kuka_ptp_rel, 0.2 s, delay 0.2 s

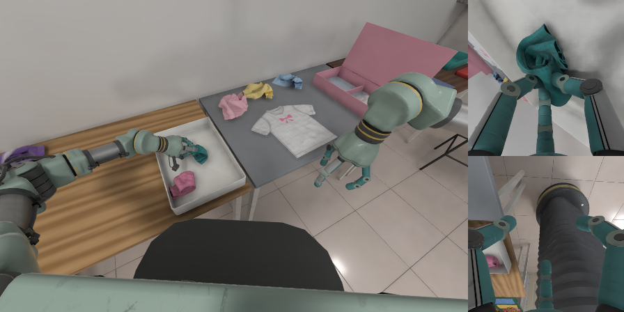R joints 90 62 -87 124 -114 106 26, 377 -258 1000, -10 14 -98, -99 -6 10, 89, tips 0 -53 147, 46 26 146, -46 26 147. L joints 57 50 -80 88 -105 33 152, 598 209 831, 48 -54 -70, -46 52 -72, 3, tips 0 15 146, 6 -4 146, -5 -5 146. Torso joints 398. Base. Head 3 52. Camera 101 4 1426, 62 3 -79, 5 -100 0

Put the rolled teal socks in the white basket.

R: GRIP(90.0)
L: PTP_REL {A1 3.31, A2 -1.05, A3 -2.87, A4 -0.03, A5 -4.10, A6 6.31, A7 2.63}
L: GRIP(0.0)
